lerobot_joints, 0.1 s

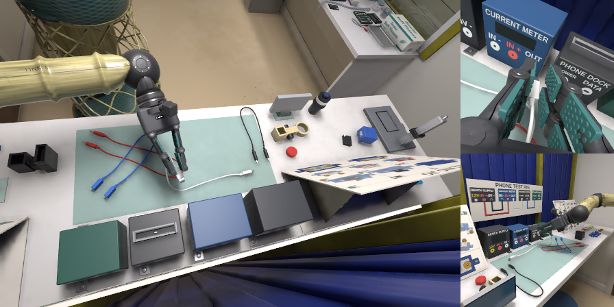R joints 85 53 86 120 -158 -85 -86, 814 -250 917, 82 -29 -50, -34 -94 -1, 15. Torso joints 569. Base. Camera 980 -389 1426, -17 45 -88, 73 65 20
{"j1.pos": 84.6, "j2.pos": 52.6, "j3.pos": 86.1, "j4.pos": 120.3, "j5.pos": -157.6, "j6.pos": -85.0, "j7.pos": -86.0, "grip.pos": 13, "t1.pos": 569.3, "forward.pos": 0.0, "left.pos": 0.0, "turn_left.pos": 0.0}

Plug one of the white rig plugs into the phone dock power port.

{"j1.pos": 83.8, "j2.pos": 51.5, "j3.pos": 83.6, "j4.pos": 120.3, "j5.pos": -163.2, "j6.pos": -93.2, "j7.pos": -79.7, "grip.pos": 6, "t1.pos": 568.9, "forward.pos": 0.0, "left.pos": 0.0, "turn_left.pos": 0.0}
